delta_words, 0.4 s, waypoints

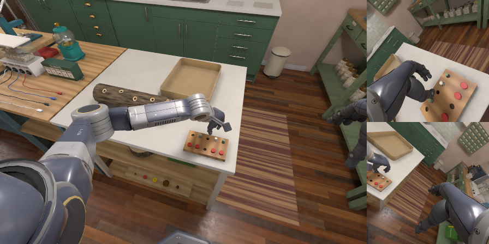R 349 305 207, 0 100 0, 27 0 96, 96, tips 15 -12 123, 21 106 124, 4 106 125, -13 107 122, -28 104 102. L 131 574 442, 0 100 0, -68 0 -73, 29, tips 15 -25 125, 23 -69 125, 7 -69 125, -10 -41 66, -21 -39 60. Camera 669, 0 77 64, 100 0 0

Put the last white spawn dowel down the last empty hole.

R right 0 tipaway 0 L right 17 down 26 near 9 cw 2 close 1t500500500i500499500m500500500l499500500
